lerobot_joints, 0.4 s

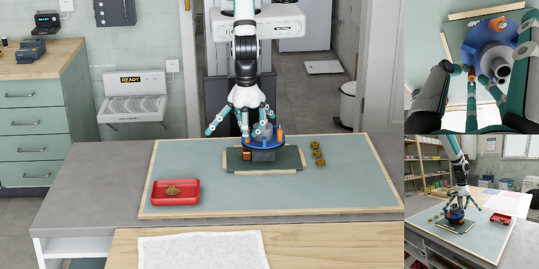R joints 4 42 101 0 37 -28, 600 -41 123, 0 0 -100, 91 40 0, 25, tips 0 -21 147, 108 -35 134, 12 16 147, -12 16 147, -109 -35 133. Torso joints 834. Base. Camera 2062 -191 849, -90 1 -44, 4 100 -6
{"j1.pos": 4.4, "j2.pos": 42.2, "j3.pos": 101.0, "j4.pos": -0.1, "j5.pos": 36.7, "j6.pos": -28.1, "grip.pos": 16, "thumb_x.pos": 0.0, "thumb_y.pos": -20.7, "thumb_z.pos": 146.5, "index_x.pos": 108.0, "index_y.pos": -35.0, "index_z.pos": 133.6, "middle_x.pos": 12.4, "middle_y.pos": 16.4, "middle_z.pos": 146.7, "ring_x.pos": -12.0, "ring_y.pos": 16.5, "ring_z.pos": 146.7, "little_x.pos": -108.5, "little_y.pos": -35.3, "little_z.pos": 133.0, "t1.pos": 834.4, "forward.pos": 0.0, "left.pos": 0.0, "turn_left.pos": 0.0}

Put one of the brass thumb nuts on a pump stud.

{"j1.pos": 4.4, "j2.pos": 41.4, "j3.pos": 101.2, "j4.pos": -0.1, "j5.pos": 37.3, "j6.pos": -28.1, "grip.pos": 16, "thumb_x.pos": 0.0, "thumb_y.pos": -20.9, "thumb_z.pos": 146.3, "index_x.pos": 112.4, "index_y.pos": -36.5, "index_z.pos": 129.4, "middle_x.pos": 12.5, "middle_y.pos": 16.7, "middle_z.pos": 146.4, "ring_x.pos": -12.0, "ring_y.pos": 16.5, "ring_z.pos": 146.4, "little_x.pos": -112.2, "little_y.pos": -36.7, "little_z.pos": 129.6, "t1.pos": 834.5, "forward.pos": -0.1, "left.pos": 0.1, "turn_left.pos": 0.0}
